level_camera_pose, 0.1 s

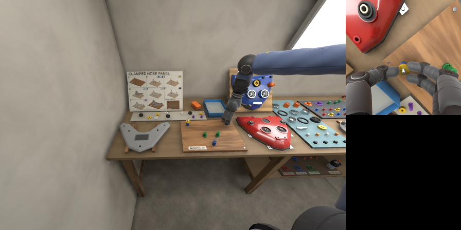R 361 542 603, 0 100 -1, -65 -1 -76, 15, tips 0 -20 159, 15 18 160, -15 17 160. Base. Camera 600, 0 64 77, 100 0 0
R590635401500600499435499424015t500500500i500500500m500500500 B500500500

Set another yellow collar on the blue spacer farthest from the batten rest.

R590637401500600499435500424000t500505497i500497499m500494498
